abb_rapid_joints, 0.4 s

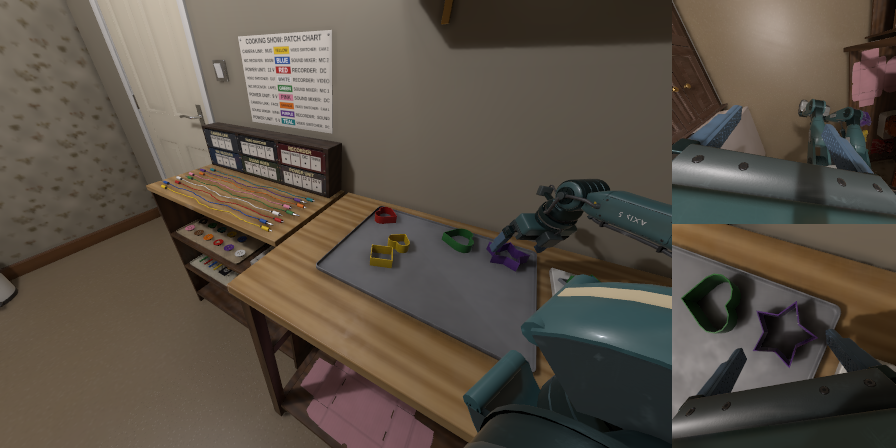R joints 93 108 -100 79 -91 61 4, 288 -732 62, 32 -19 -93, -54 -84 -1, 110. L joints 8 113 13 105 118 -103 19, 332 434 296, 0 0 -100, 0 -100 0, 110. Torso joints 325. Base. Head -32 33. Camera 105 -47 473, 71 -44 -55, -53 -85 0
T_ROB_R: MoveAbsJ [93.4,108.4,-100.3,79.3,-90.6,60.9,4.2], vmax, fine, tool0;
T_ROB_R: g_MoveTo 109.6;
T_ROB_L: MoveAbsJ [7.6,112.8,13.2,104.7,118.1,-103.2,19.3], vmax, fine, tool0;
T_ROB_L: g_MoveTo 110.0;
Set_torso [325.0];
Set_base [0.0,0.0,0.0];
Set_head [-32.0,33.1];

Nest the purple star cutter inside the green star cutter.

T_ROB_R: MoveAbsJ [92.1,107.4,-105.0,78.6,-89.3,54.7,5.0], vmax, fine, tool0;
Set_base [0.0,0.1,0.0];
